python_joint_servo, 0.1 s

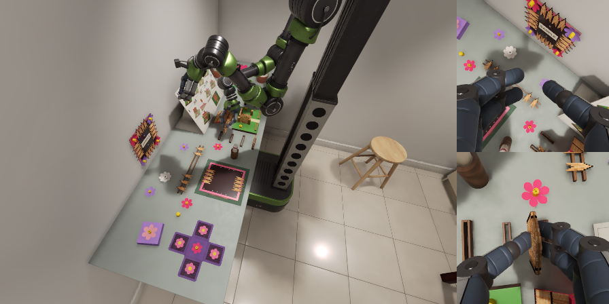R joints -46 9 76 41 -93 32, 341 203 107, 11 50 -86, 99 1 13, 0, tips 0 -7 144, 12 9 146, -12 7 147. L joints 33 5 137 40 -104 104, 482 400 420, 43 30 -85, 57 -82 0, 20, tips 0 19 145, 12 -18 147, -12 -18 147. Torso joints 816. Base. Camera 143 1017 935, 13 -60 -79, -96 -27 5
right.servo_j([-0.795, 0.162, 1.327, 0.723, -1.627, 0.557])
right.gripper.move(0.000)
right.move_thumb(0.000, -0.007, 0.144)
right.move_index(0.012, 0.009, 0.146)
right.move_middle(-0.012, 0.007, 0.147)
left.servo_j([0.569, 0.084, 2.384, 0.702, -1.817, 1.814])
left.gripper.move(0.020)
left.move_thumb(0.000, 0.019, 0.145)
left.move_index(0.012, -0.018, 0.147)
left.move_middle(-0.012, -0.018, 0.147)
torso.move(0.816)
base.move(0.000, 0.000, 0.000)

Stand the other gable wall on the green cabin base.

right.servo_j([-0.794, 0.102, 1.495, 0.734, -1.662, 0.681])
right.move_thumb(0.000, 0.019, 0.127)
right.move_index(0.012, -0.012, 0.135)
right.move_middle(-0.012, -0.017, 0.133)
left.servo_j([0.569, 0.083, 2.385, 0.702, -1.817, 1.814])
left.move_thumb(0.000, 0.019, 0.146)
